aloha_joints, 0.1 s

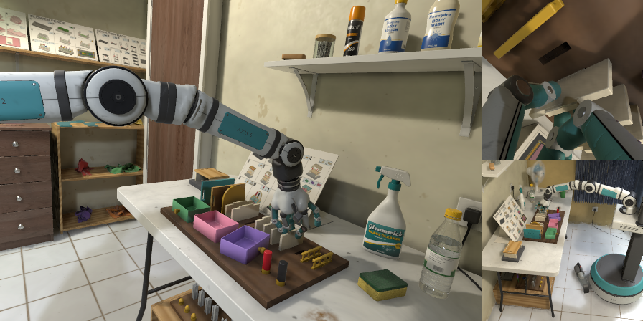R joints 1 73 36 5 53 -103, 882 -2 805, 30 6 -95, -17 99 1, 19, tips 0 -16 147, -20 7 93, 11 15 147, -11 15 147, -76 -25 147. Torso joints 611. Base. Camera 366 -574 1153, 48 85 -20, 88 -47 10
[0.024, 1.276, 0.632, 0.081, 0.927, -1.800, 0.12, 0.000, -0.016, 0.147, -0.020, 0.007, 0.093, 0.011, 0.015, 0.147, -0.011, 0.015, 0.147, -0.076, -0.025, 0.147, 0.611, 0.000, 0.000, 0.000]

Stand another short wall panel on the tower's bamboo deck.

[0.024, 1.276, 0.632, 0.081, 0.926, -1.800, 0.07, 0.000, -0.010, 0.147, -0.020, 0.007, 0.093, 0.008, 0.012, 0.147, -0.009, 0.012, 0.147, -0.076, -0.025, 0.147, 0.611, 0.000, 0.000, 0.000]
